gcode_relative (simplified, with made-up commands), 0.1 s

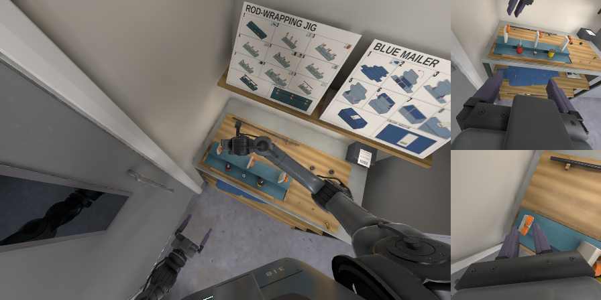R 525 -122 201, 49 15 -86, -15 -96 -25, 30. L 201 104 201, 60 -68 -42, -75 -66 0, 94. Base. Camera 213 -17 957, 34 -11 -93, -31 -95 0

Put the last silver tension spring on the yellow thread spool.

T1 G91 G1 X-4.5 Y-30.3 Z-10.8 A-0.6 B1.3 C-4.2 S30.3
